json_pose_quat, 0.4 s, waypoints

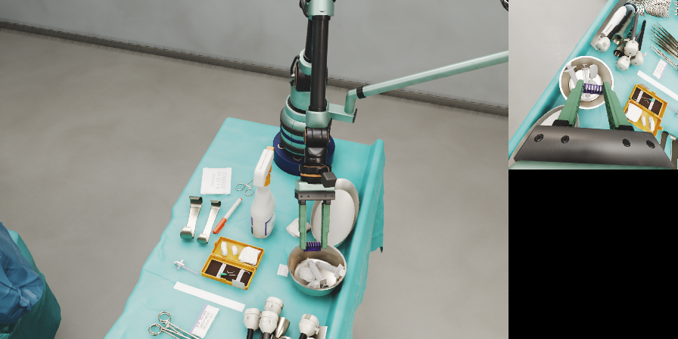R 380 114 102, 58 17 -80, 40 -91 10, 36. Camera 1069 211 984, -68 -23 -69, -31 95 -1
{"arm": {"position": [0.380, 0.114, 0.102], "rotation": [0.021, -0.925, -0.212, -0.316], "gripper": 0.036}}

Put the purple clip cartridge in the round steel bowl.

{"arm": {"position": [0.383, 0.114, 0.094], "gripper": 0.026}}
